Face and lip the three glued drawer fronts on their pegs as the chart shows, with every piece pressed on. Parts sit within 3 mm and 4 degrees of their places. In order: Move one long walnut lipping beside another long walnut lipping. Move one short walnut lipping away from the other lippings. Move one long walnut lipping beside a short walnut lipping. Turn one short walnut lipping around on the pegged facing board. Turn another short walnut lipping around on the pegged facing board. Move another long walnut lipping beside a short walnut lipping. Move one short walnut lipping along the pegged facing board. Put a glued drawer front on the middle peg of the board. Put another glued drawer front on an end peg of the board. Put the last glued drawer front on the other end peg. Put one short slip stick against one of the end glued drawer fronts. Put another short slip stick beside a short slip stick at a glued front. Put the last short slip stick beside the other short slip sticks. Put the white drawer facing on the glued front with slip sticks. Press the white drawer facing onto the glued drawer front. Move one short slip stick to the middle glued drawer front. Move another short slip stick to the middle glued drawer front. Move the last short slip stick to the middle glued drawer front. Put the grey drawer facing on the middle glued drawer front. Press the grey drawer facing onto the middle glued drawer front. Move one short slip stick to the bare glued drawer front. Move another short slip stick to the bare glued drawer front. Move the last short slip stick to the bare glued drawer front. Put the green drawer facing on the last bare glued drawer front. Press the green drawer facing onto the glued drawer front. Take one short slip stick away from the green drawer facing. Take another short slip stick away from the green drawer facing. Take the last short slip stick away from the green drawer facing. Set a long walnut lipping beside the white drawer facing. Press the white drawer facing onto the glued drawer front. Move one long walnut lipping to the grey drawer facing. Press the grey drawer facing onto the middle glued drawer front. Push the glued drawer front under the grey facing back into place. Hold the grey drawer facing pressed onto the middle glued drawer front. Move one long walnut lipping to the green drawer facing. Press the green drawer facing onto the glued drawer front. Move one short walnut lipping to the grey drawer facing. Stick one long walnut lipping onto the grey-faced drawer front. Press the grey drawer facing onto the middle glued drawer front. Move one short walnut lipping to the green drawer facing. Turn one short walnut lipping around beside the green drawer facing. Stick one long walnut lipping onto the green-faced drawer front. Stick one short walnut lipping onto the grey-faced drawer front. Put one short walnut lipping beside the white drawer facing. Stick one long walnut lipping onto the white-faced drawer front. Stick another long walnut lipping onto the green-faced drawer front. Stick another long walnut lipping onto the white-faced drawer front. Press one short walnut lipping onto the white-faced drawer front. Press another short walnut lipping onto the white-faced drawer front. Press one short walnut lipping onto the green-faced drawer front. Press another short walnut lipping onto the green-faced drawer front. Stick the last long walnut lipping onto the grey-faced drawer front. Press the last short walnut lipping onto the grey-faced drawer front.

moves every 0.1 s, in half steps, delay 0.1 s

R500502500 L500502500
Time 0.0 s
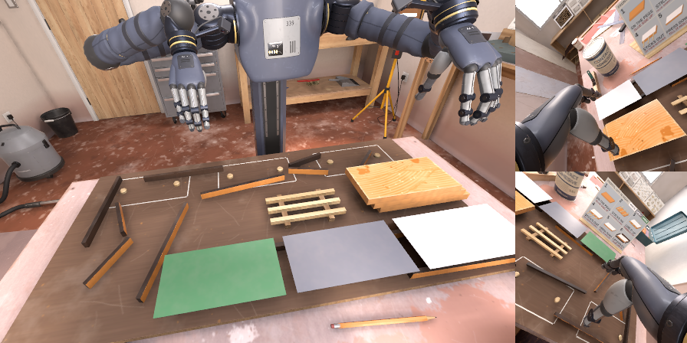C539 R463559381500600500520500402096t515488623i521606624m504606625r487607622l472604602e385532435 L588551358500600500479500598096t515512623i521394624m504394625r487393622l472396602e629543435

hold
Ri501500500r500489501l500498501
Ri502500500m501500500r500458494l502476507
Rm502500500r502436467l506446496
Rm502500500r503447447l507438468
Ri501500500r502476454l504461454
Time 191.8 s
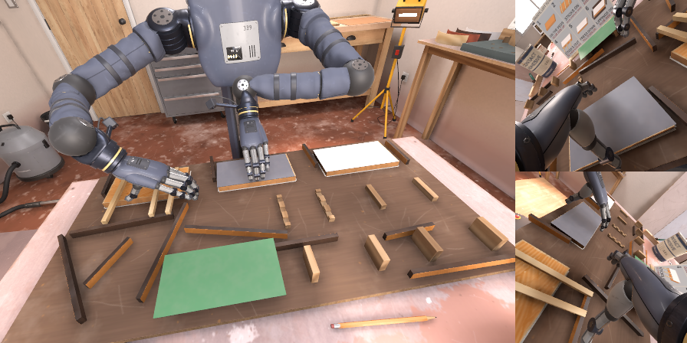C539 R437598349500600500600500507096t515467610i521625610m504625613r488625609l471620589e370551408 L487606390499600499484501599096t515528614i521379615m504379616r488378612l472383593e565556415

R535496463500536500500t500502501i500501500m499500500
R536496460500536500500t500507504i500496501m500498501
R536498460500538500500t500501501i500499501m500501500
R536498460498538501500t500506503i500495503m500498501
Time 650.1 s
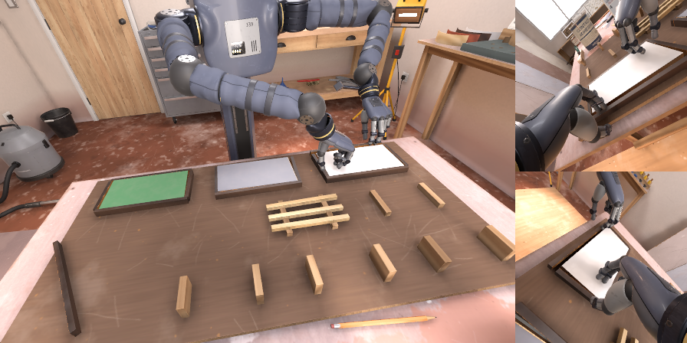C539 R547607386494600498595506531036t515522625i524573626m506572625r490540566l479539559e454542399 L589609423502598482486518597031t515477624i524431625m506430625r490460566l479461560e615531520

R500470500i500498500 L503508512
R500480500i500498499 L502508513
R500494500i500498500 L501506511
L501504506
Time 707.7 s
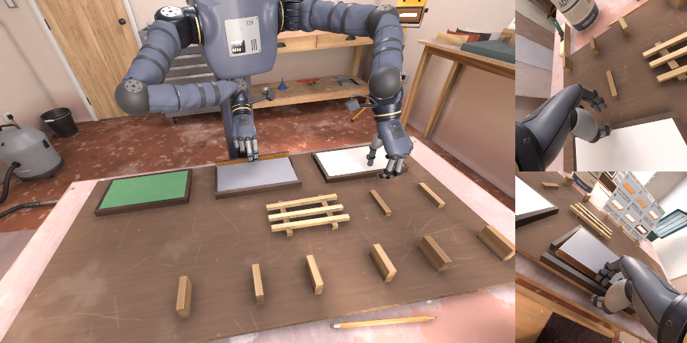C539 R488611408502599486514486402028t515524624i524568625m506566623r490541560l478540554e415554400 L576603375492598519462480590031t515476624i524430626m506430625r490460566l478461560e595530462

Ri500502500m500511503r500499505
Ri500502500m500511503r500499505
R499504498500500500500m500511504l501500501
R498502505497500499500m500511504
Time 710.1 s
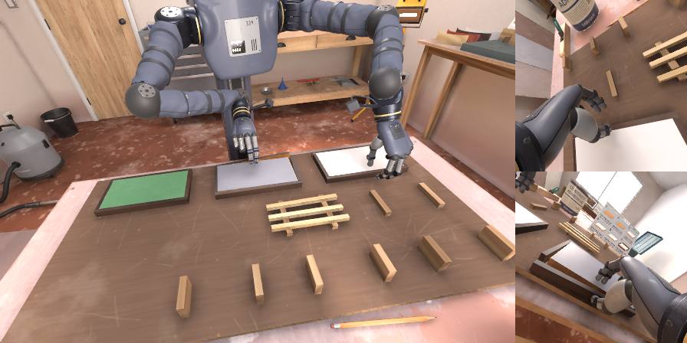C539 R489609402507590457513457411032t515524624i524570625m507570626r490540566l479539559e420557400 L576603375492598519462480590031t515476624i524430626m506430625r490460566l478461560e595531462

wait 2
R499502498
R498504496
R499504494
R499502494
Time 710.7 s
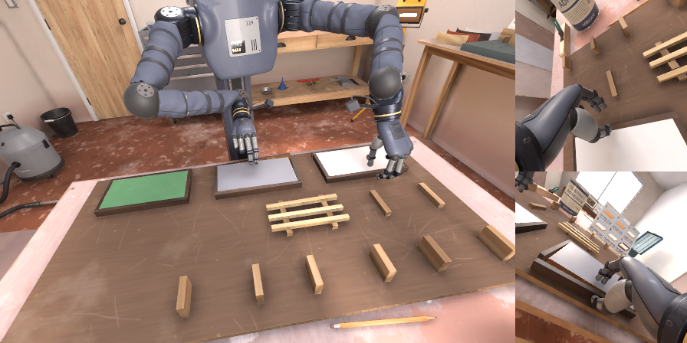C539 R489609401507590457513457411032t515524624i524570625m507570626r490540566l479539559e419556400 L576603375492598519462480590031t515476624i524430626m506430625r490460566l478461560e595531462

hold
R500502500
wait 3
R501502497
R499502494
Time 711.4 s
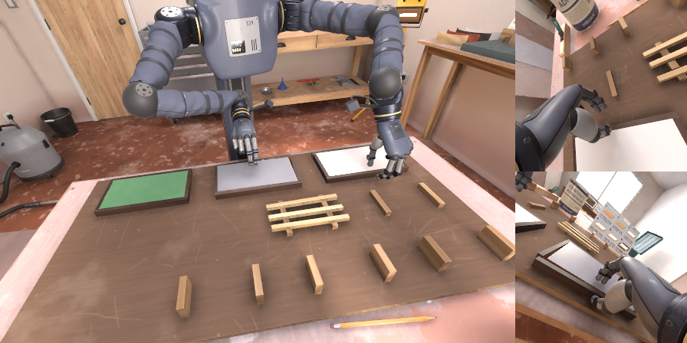C539 R489609401507590457513457411032t515524624i524570625m507570626r490540566l479539559e419556400 L576603375492598519462480590031t515476624i524430626m506430625r490460566l478461560e595531462

R500502491
R502502490
R501502488
R501502488
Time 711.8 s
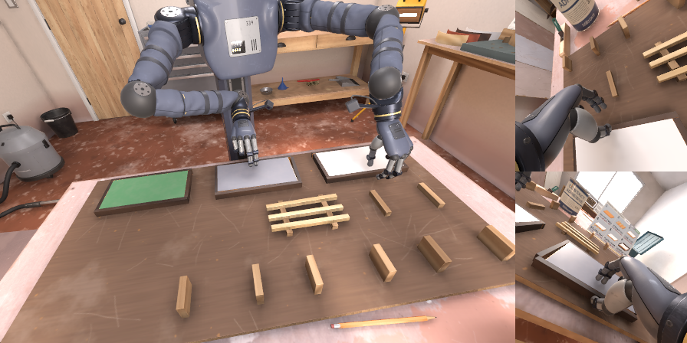C539 R489609399507590457513457411033t514522624i524570625m507570626r490540566l479539559e418556400 L576603375492598519462480590031t515476624i524430626m506430625r490460566l478461560e595531462

R502502490t501503500
Rt501505500e502490495
R501504493t501507500
Rt501508500
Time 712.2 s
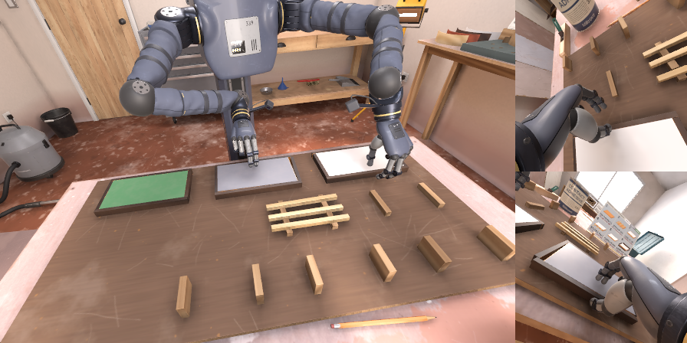C539 R489609398507590458513457411037t515519625i524570625m507570626r490540566l479539559e418555399 L576603375492598519462480590031t515476624i524430626m506430625r490460566l478461560e595531462

Rt501509500
Rt501510499
Rt501511499
Rt501512499
R500504496t501510498i500502500m500502500
R499502503t502511498
R498500510
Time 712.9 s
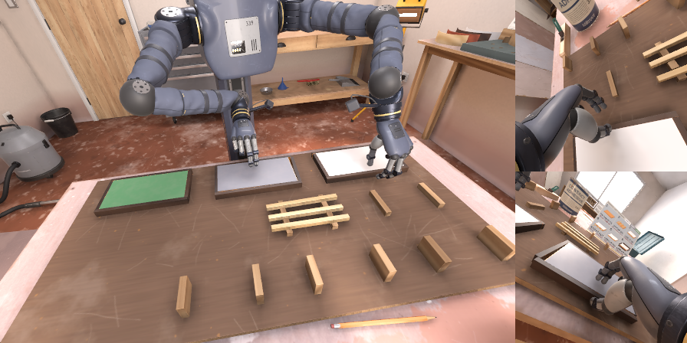C539 R489609399507590458513457411035t515521625i524570625m507571626r490540566l479539559e418554399 L576603375492598519462480590031t515476624i524430626m506430625r490460566l478461560e595531462

R499498516503500501500
R499498516505500502500
R498498514509500500500t500501499
R500500513512500501500t499494501
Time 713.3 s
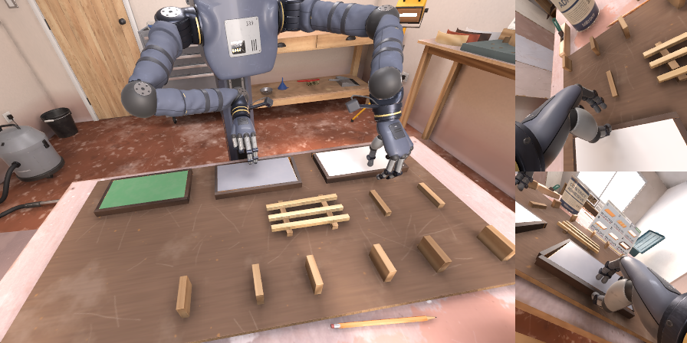C539 R488609402506592460513460409027t516530623i524572625m507572626r490540566l479539559e418555399 L576603375492598519462480590031t515476624i524430626m506430625r490460566l478461560e595531462

R501500511512500503500t499493501
R501500511512500503500t499494501
R500500509512500501500
R498502510513500500500t500498500e496488497
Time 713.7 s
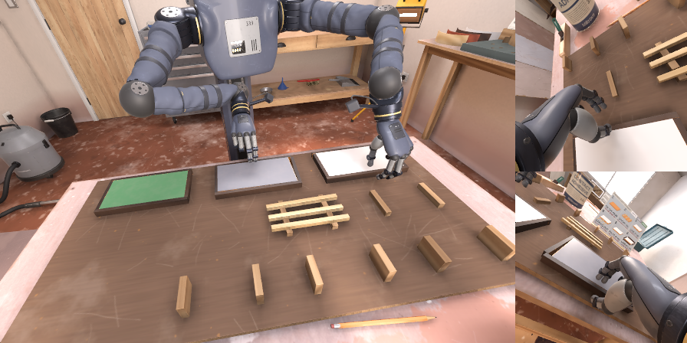C539 R488608405504595469513469406034t515523624i524572625m507572626r490540566l479539559e417555399 L576603375492598519462480590031t515476624i524430626m506430625r490460566l478461560e595531462

R499500512514500502500e496488497
R500500509512500503500t500499500e497494499
R501506506508500503500
R502508504504500500500
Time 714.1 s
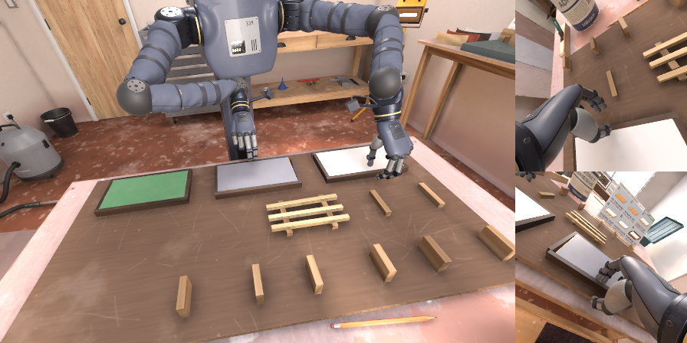C539 R488608407503597478514478403035t515522624i524572625m507572626r490540566l479539559e416554399 L576603375492598519462480590031t515476624i524430626m506430625r490460566l478461560e595531462

R499508503
R499508503
R500506504
R499504507
